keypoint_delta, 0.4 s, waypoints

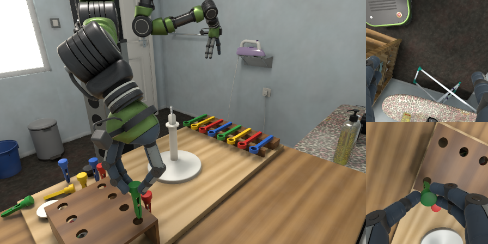R -96 271 340, -7 99 -10, -95 -4 32, 15, tips 0 -16 144, 12 12 145, -12 18 147. L 169 189 1354, 0 100 0, 51 0 86, 126, tips 0 75 145, 12 -74 147, -12 -74 147. Base. Camera 449, -1 41 91, 100 3 0

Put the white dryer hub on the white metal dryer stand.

R500533494482499510510500501t500507498i500497499m500491497 L499500500501499499501499499 B500500500
